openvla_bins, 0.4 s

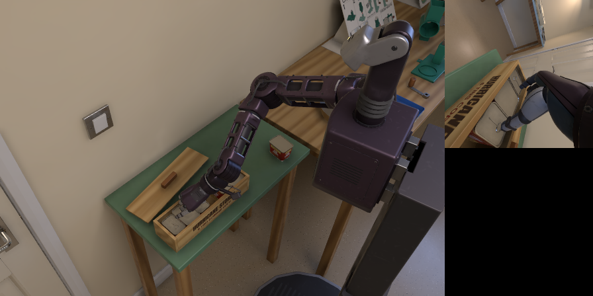R -106 186 1279, -34 36 87, -69 53 -49, 51, tips 12 -4 105, 12 83 105, 5 37 58, -9 35 51, -19 34 46. Base. Camera 2039, 0 -68 -74

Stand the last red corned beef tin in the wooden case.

179 87 155 128 131 132 159 128 128 128 128 128 128 128 127 130 128 128 129 129 127 130 128 128 128
